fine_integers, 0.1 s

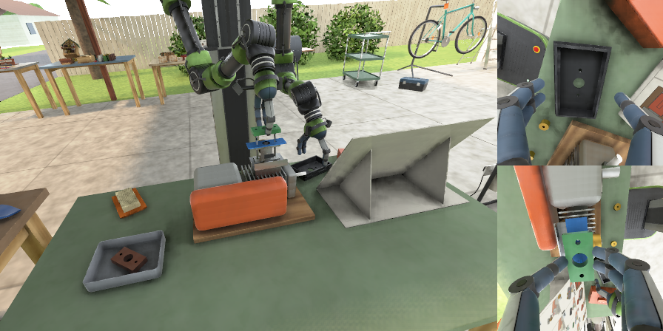R 580 10 261, -2 0 -100, -100 -2 2, 35, tips 0 -26 145, 12 25 147, -12 26 146. L 458 221 63, 0 0 -100, 93 36 0, 104, tips 0 61 145, 12 -60 147, -12 -60 146. Base. Camera 1223 -143 532, -85 13 -52, 18 98 -6
58012,1023,26105,22386,-21852,-176,3454,0,-2619,14491,1151,2540,14673,-1152,2551,14636,45805,22147,6285,17746,25905,14,10400,0,6117,14537,1151,-5988,14703,-1151,-5997,14641,0,0,0

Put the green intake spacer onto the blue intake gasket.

58030,1032,25730,22367,-21830,-76,1950,0,-1089,14070,1151,1146,14275,-1151,1169,14239,45799,22148,6286,17747,25906,18,10416,0,6102,14571,1151,-6019,14698,-1152,-5950,14675,3,-3,4
